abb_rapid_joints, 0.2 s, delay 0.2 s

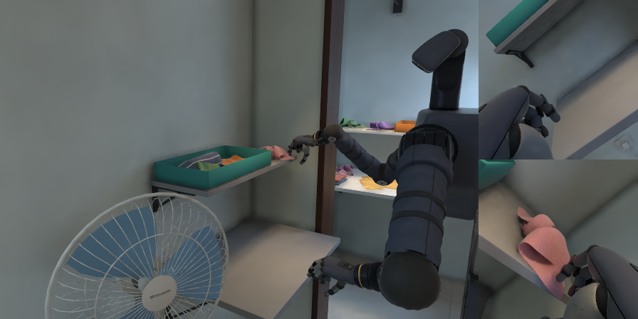R joints 37 35 -27 122 1 -93 37, 589 -276 1117, 40 -27 -87, 88 -15 45, 32, tips 15 14 125, 15 79 126, 7 44 74, -10 41 66, -22 39 59. L joints -5 64 -75 128 -72 -68 111, 309 208 857, 58 -6 -81, -80 9 -59, 33, tips 15 -13 124, 15 -80 125, 6 -44 74, -10 -40 66, -21 -39 59. Torso joints 765. Base. Camera 24 1109 1419, 51 -83 -21, -85 -52 0
T_ROB_R: MoveAbsJ [37.1,35.1,-26.8,122.1,1.5,-93.0,36.7], vmax, fine, tool0;
T_ROB_R: g_MoveTo 32.2;
T_ROB_R: Set_thumb [14.9,14.2,124.7];
T_ROB_R: Set_index [14.9,79.3,125.7];
T_ROB_R: Set_middle [6.5,43.6,74.0];
T_ROB_R: Set_ring [-10.0,40.5,65.9];
T_ROB_R: Set_little [-21.7,38.9,59.1];
T_ROB_L: MoveAbsJ [-5.2,63.6,-75.0,128.4,-71.6,-68.2,110.5], vmax, fine, tool0;
T_ROB_L: g_MoveTo 33.5;
T_ROB_L: Set_thumb [14.8,-13.3,124.3];
T_ROB_L: Set_index [15.2,-79.9,124.9];
T_ROB_L: Set_middle [6.2,-43.6,74.0];
T_ROB_L: Set_ring [-9.8,-40.0,66.3];
T_ROB_L: Set_little [-21.1,-39.2,59.3];
Set_torso [764.6];
Set_base [0.0,0.0,0.0];

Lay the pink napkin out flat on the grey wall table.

T_ROB_R: MoveAbsJ [27.3,38.1,-27.5,125.3,-12.2,-78.4,44.7], vmax, fine, tool0;
T_ROB_R: g_MoveTo 33.7;
T_ROB_R: Set_thumb [14.9,13.1,124.4];
T_ROB_R: Set_index [14.9,80.5,125.7];
T_ROB_R: Set_middle [6.5,43.2,73.5];
T_ROB_R: Set_ring [-10.0,40.6,65.7];
T_ROB_R: Set_little [-20.9,38.8,58.3];
T_ROB_L: Set_thumb [14.9,-13.4,124.3];
T_ROB_L: Set_index [15.3,-79.4,124.9];
T_ROB_L: Set_middle [6.2,-43.6,73.3];
T_ROB_L: Set_ring [-9.9,-40.2,66.4];
T_ROB_L: Set_little [-21.6,-39.5,59.2];
Set_base [-0.2,0.0,0.0];
